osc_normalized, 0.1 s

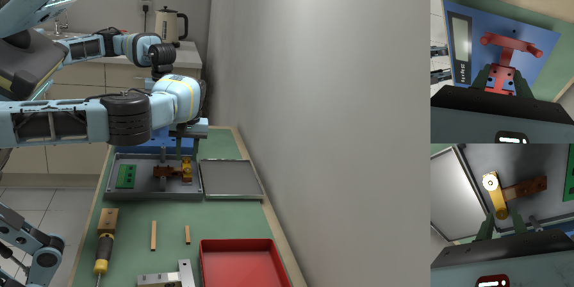R 560 34 875, 0 1 -100, -100 8 0, 37. L 482 271 916, 1 0 -100, 100 -1 1, 50. Base. Camera 465 -927 1393, 16 89 -43, 99 -14 9

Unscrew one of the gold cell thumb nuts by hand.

[0.002, 0.001, -0.008, 0.000, 0.000, 0.000, 0.34, 0.000, 0.000, 0.000, 0.000, 0.000, 0.000, 0.28, 0.000, 0.000, 0.000]
